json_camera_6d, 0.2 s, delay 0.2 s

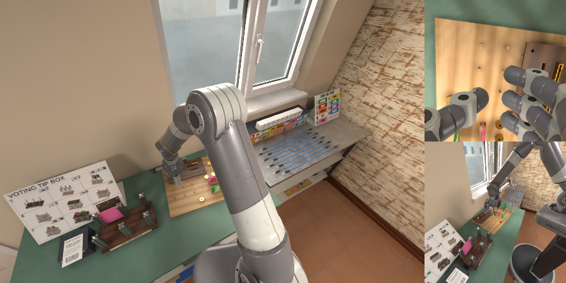R -194 191 892, -6 63 77, -41 -72 56, 14, tips 0 -20 175, 30 18 178, 0 18 178, -30 18 178. Base. Camera 963, 0 -71 -70
{"arm": {"position": [-0.194, 0.191, 0.892], "rotation": [-0.912, 0.282, -0.297, -0.406, -0.722, 0.560], "gripper": 0.014, "thumb": [0.000, -0.020, 0.175], "index": [0.030, 0.018, 0.178], "middle": [0.000, 0.018, 0.178], "ring": [-0.030, 0.018, 0.178]}, "base": [0.000, 0.000, 0.000]}

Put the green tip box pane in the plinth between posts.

{"arm": {"position": [-0.093, 0.160, 0.924], "rotation": [-0.923, 0.269, -0.274, -0.382, -0.725, 0.573], "gripper": 0.014, "thumb": [0.000, -0.020, 0.175], "index": [0.030, 0.018, 0.178], "middle": [0.000, 0.017, 0.178], "ring": [-0.030, 0.018, 0.178]}, "base": [0.000, 0.000, 0.000]}
